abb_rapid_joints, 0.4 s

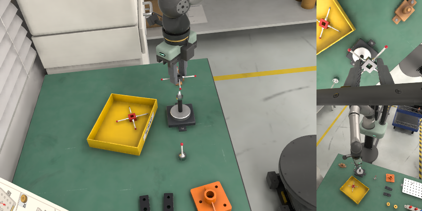R joints 13 47 39 69 -29 74 -110, 665 86 131, 0 0 -100, -71 -71 0, 29. Torso joints 453. Camera 715 765 696, 2 -71 -70, -99 6 -8
MoveAbsJ [13.3,46.7,39.3,68.6,-28.8,74.0,-110.4], vmax, fine, tool0;
g_MoveTo 29.5;
Set_torso [452.6];

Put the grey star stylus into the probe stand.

MoveAbsJ [10.4,48.6,40.6,67.0,-30.5,74.5,-106.9], vmax, fine, tool0;
g_MoveTo 15.5;
